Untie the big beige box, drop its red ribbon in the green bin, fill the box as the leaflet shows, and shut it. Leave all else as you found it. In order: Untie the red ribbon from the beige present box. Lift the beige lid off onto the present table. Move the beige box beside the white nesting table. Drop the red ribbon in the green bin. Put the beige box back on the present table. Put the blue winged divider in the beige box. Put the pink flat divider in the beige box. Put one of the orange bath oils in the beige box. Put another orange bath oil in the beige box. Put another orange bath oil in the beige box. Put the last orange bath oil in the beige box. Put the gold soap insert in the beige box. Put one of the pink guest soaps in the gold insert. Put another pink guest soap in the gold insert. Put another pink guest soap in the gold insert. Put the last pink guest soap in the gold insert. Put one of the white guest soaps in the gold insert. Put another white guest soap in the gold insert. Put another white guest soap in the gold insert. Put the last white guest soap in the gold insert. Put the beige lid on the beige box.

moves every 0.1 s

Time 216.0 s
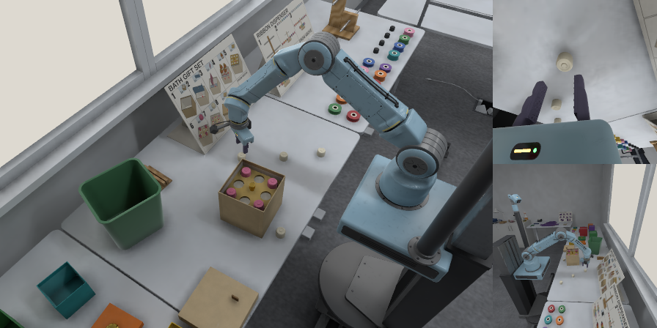C550 R494754492500600500454500589045e550645476

R500506500
hold
hold
hold
hold
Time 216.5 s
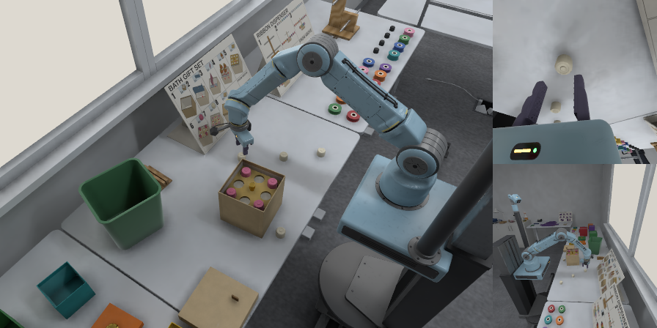C550 R494756492500600500454500589045e550646476

R500505500
R500511500
R500517499
R500521499
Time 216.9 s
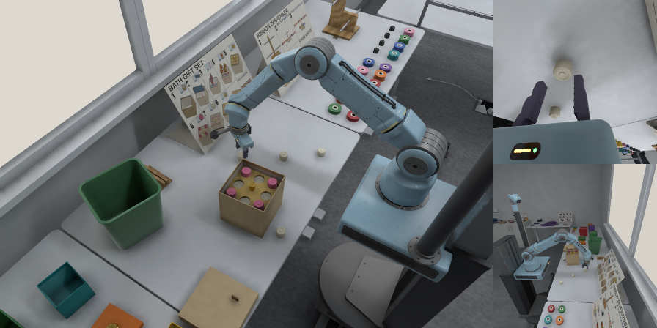C550 R494761492500600500454500589045e548649476

R501519499
R501513499
R502507498
R501504497
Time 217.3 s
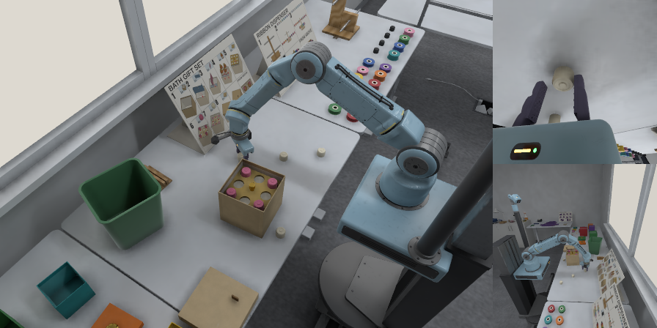C550 R495766491500600500454500589045e546653477

R501502498
hold
hold
R500500500500500500460
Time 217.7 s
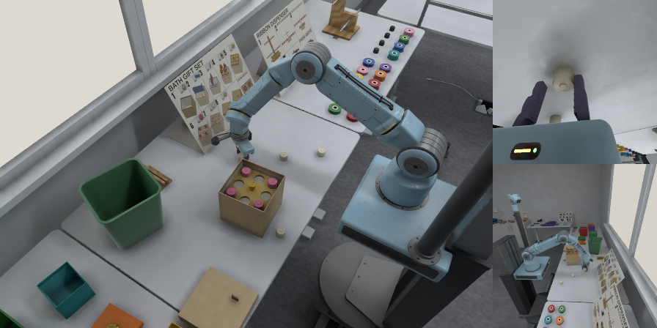C550 R495767491500600500454500589045e546653476

R500500500500500500460
R500500500500500500460
R500500500500500500468
hold
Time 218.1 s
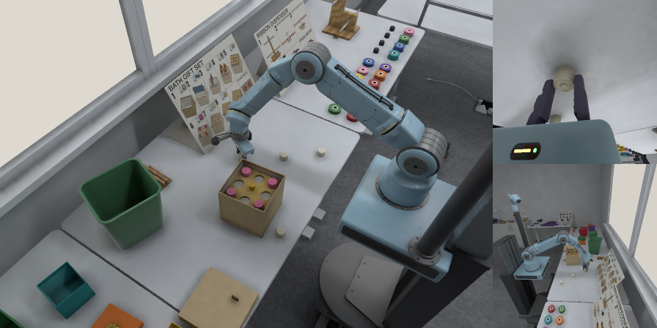C550 R495767491500600500454500589030e546653476

hold
hold
hold
R500493500
R500483500
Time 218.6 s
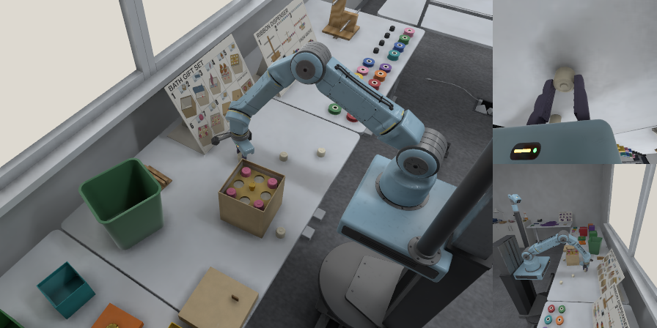C550 R495766491500600500454500589030e546652476

R500468500
R500457499e516472497
R502450494
R504451488
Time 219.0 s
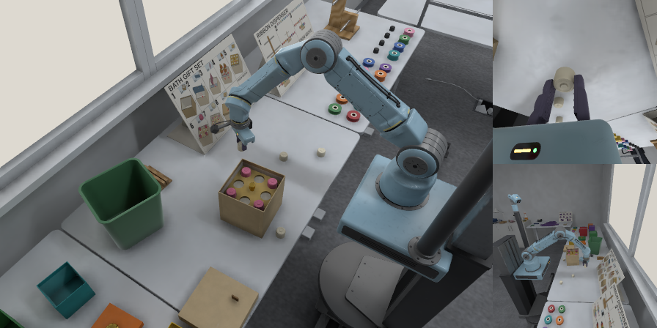C550 R495748490500600500454500589030e552641474

R506456477500499499500
R509463468
R512470460500498500500
R513477456
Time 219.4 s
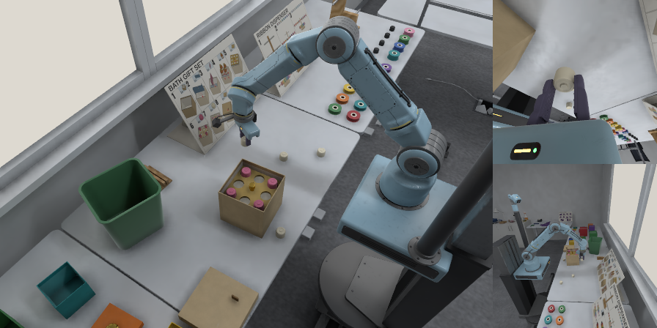C550 R498733480500600500453500588030e559627464

R514481454500498500500
R514482453e514480477
R514482452499498500500
R513485454
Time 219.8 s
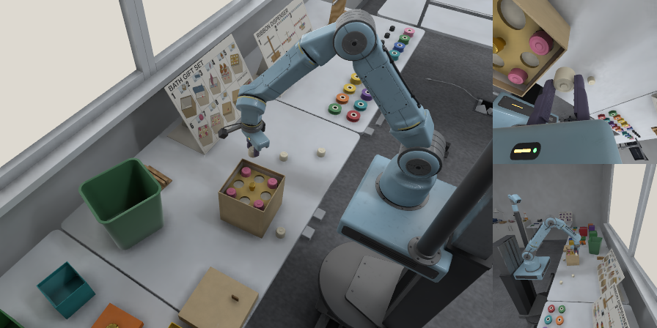C550 R505723457500600500450500587030e566617453

R512497458500498499500
R510510465500498499500
R506516480
R502516493
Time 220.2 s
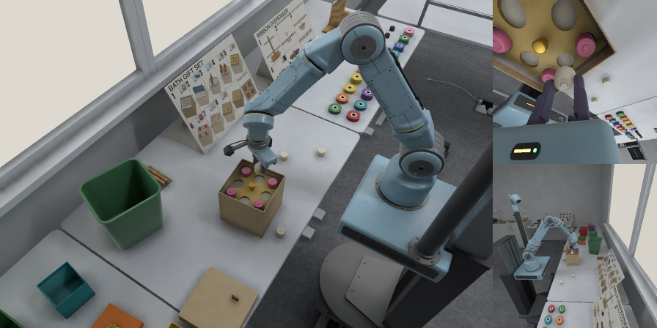C550 R509726442500600500448500585030e566615446

R500510499
R500504500
hold
hold
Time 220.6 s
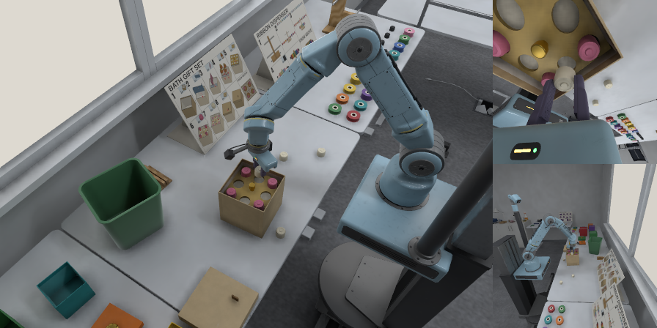C550 R509728442500600500448500585030e564616446

hold
R500503500
R500507499
R499512499
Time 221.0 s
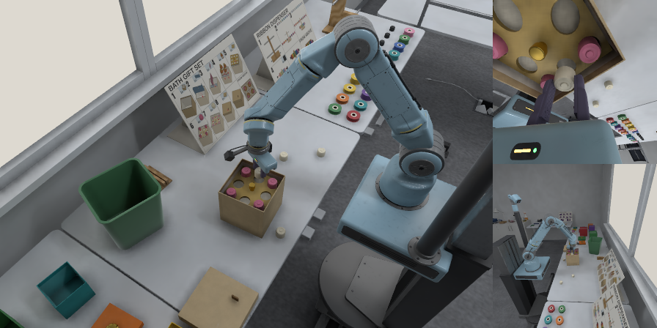C550 R509730442500600500448500585030e563617446

R499514500
R500512500
R501509500
R500507500
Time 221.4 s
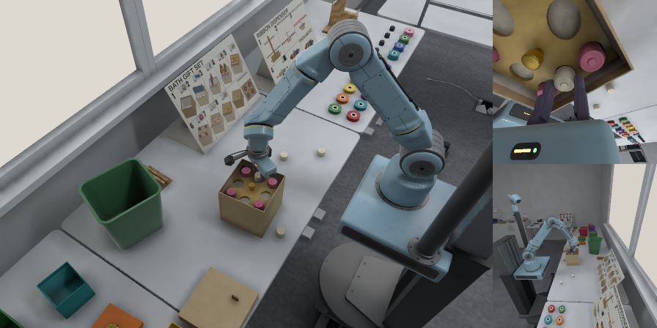C550 R509735442500600500448500585030e560620446

R500506500
R500503500
R500501500
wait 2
R500501500500500500510
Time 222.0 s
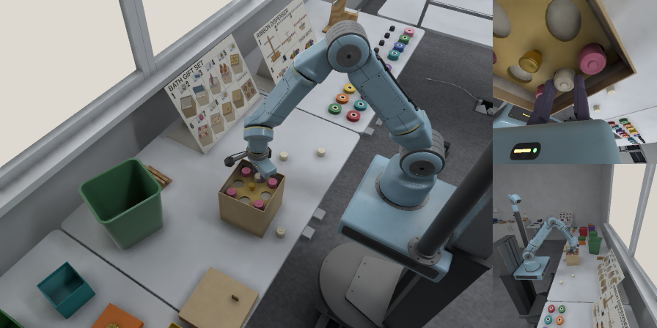C550 R509736442500600500448500585030e559620446

R500501500500500500504
hold
hold
R500496500
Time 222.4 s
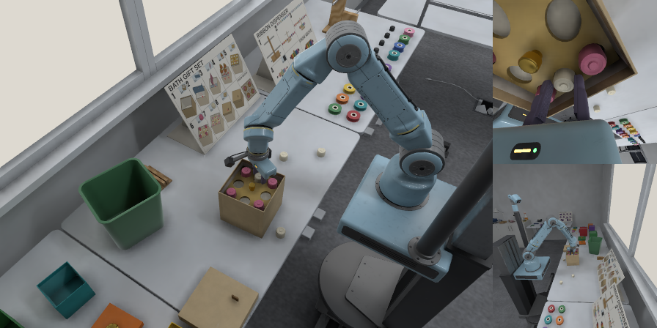C550 R509737442500600500448500585034e559621446

R499489501
R500477502
R501464502e522482502
R505466509500497500511e523483506
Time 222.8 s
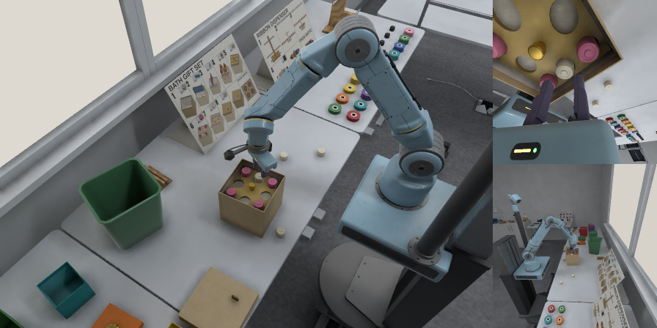C550 R509729442500600500448500585034e565616446

R510483522500492500500e518490513
R515503532500488500500e510498520
R518517538500485500500e505504525
R519524541500484500500e501508528
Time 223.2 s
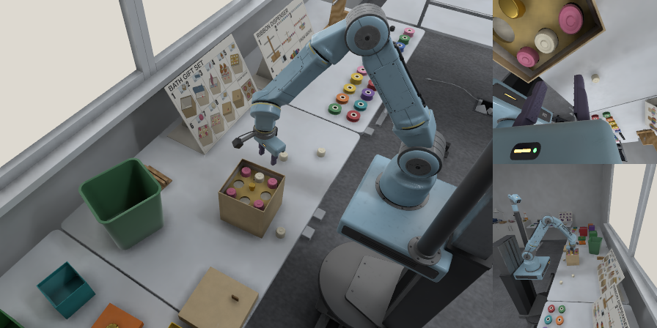C550 R515726455500600500434500575045e570614454

R519526541500485500500e500510530
R520525541501485500500e501511531
R520526542501485500500
R520526542500485500500
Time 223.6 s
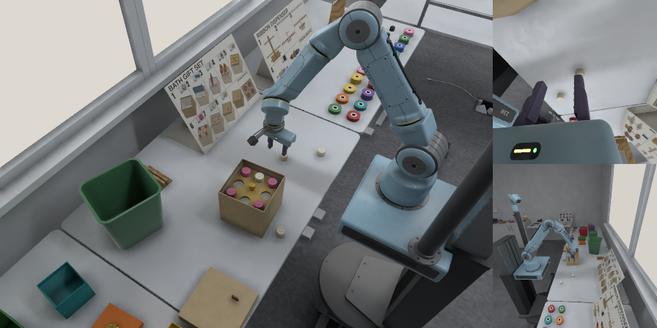C550 R524737473500600500419500558045e571619468

R520526541500484499500
R517526536500486499500
R512527527500490500500
R508526517501494500500
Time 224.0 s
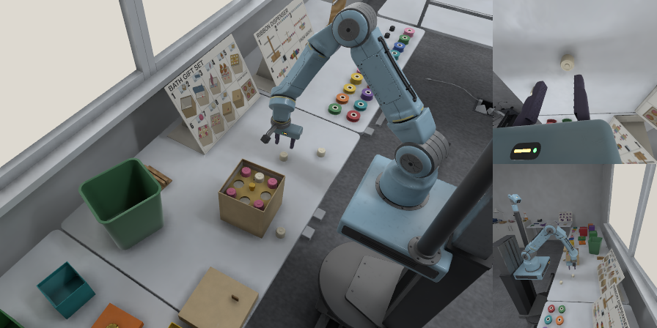C550 R531749488500600499408500540045e571627481

R504521508
R501514502
R501507501500500500500
R500501500
